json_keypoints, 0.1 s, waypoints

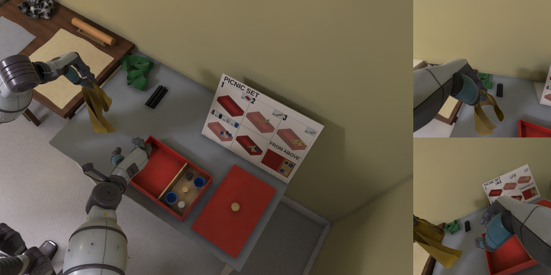R 580 -343 273, 39 68 -62, 87 -50 0, 40, tips 22 28 153, 30 88 154, 6 88 154. L 683 -116 353, 23 -36 -91, -85 -53 -1, 0, tips 20 -48 154, 29 -65 156, 5 -59 154. Base. Camera 328 -809 1287, 38 23 -90, 55 -84 1
{"right": {"points": [533.6, -425.5, 346.8, 554.2, -328.6, 272.8, 606.4, -358.3, 272.7], "thumb": [21.7, 27.9, 153.3], "index": [29.6, 88.3, 154.4], "middle": [5.8, 88.3, 154.0]}, "left": {"points": [656.1, -73.2, 461.6, 675.0, -121.3, 352.8, 692.0, -110.7, 353.0], "thumb": [20.3, -48.2, 153.7], "index": [29.0, -65.0, 155.6], "middle": [4.6, -59.4, 153.6]}, "base": [0.0, 0.0, 0.000]}

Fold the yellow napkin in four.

{"right": {"points": [533.0, -425.0, 346.5, 553.6, -328.4, 272.0, 605.4, -357.7, 272.2], "thumb": [21.7, 28.7, 152.9], "index": [30.4, 88.3, 154.9], "middle": [5.8, 87.5, 153.8]}, "left": {"points": [655.1, -72.5, 462.2, 674.6, -120.8, 353.6, 691.9, -110.0, 353.8], "thumb": [25.2, -80.9, 139.8], "index": [28.1, -41.3, 144.6], "middle": [6.4, -51.4, 148.5]}, "base": [0.0, -0.3, 0.001]}
